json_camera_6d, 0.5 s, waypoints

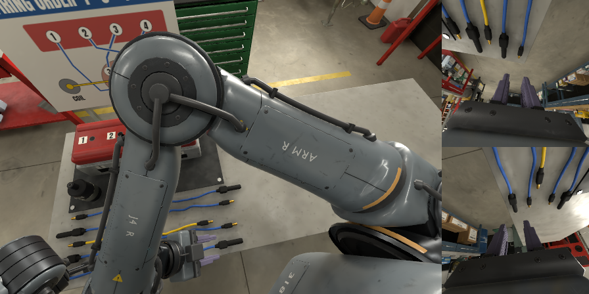R -25 265 510, 61 24 76, -18 -89 43, 35. L -443 333 477, -60 45 66, 19 88 -43, 27. Base. Head -47 64. Camera 698, 0 -44 -90
{"right": {"position": [-0.025, 0.265, 0.510], "rotation": [-0.774, 0.398, 0.493, -0.184, -0.885, 0.427], "gripper": 0.035}, "left": {"position": [-0.443, 0.333, 0.477], "rotation": [0.775, 0.135, 0.617, 0.186, 0.885, -0.427], "gripper": 0.027}, "base": [0.000, 0.000, 0.000], "head": [-0.828, 1.116]}

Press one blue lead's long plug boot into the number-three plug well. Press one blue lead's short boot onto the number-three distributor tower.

{"right": {"position": [-0.025, 0.289, 0.560], "rotation": [-0.774, 0.398, 0.492, -0.183, -0.885, 0.427], "gripper": 0.035}, "left": {"position": [-0.443, 0.357, 0.527], "rotation": [0.775, 0.136, 0.617, 0.185, 0.885, -0.427], "gripper": 0.027}, "base": [0.000, 0.000, 0.000], "head": [-0.828, 1.116]}
